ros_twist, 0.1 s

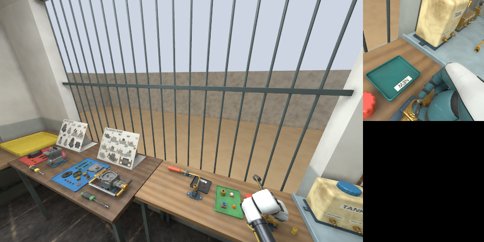R 472 -477 99, 36 -4 -93, -9 -100 0, 4, tips 15 32 124, 16 60 126, 7 44 67, -10 42 60, -22 40 54. Base. Camera 88 -11 735, 93 -7 -35, -7 -100 0

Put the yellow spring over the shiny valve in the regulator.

twist: {linear: {x: 0.000, y: 0.000, z: 0.000}, angular: {x: 0.00, y: 0.00, z: 0.00}}
gripper: {position: 0.023}
thumb: {thumb_x: 0.000, thumb_y: 0.014, thumb_z: 0.005}
index: {index_x: 0.000, index_y: 0.000, index_z: 0.000}
middle: {middle_x: 0.000, middle_y: 0.005, middle_z: 0.010}
ring: {ring_x: 0.000, ring_y: 0.000, ring_z: 0.010}
little: {little_x: 0.000, little_y: 0.000, little_z: 0.000}
cmd_vel: {linear: {x: 0.000, y: 0.000}, angular: {z: 0.00}}
